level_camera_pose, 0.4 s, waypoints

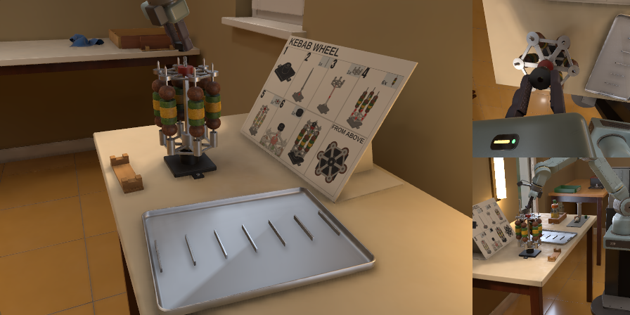R -100 109 774, 31 91 27, 67 0 -74, 30. Base. Camera 390, 1 42 91, 100 -1 0
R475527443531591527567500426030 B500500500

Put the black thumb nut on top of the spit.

R475531443533591526562500422000
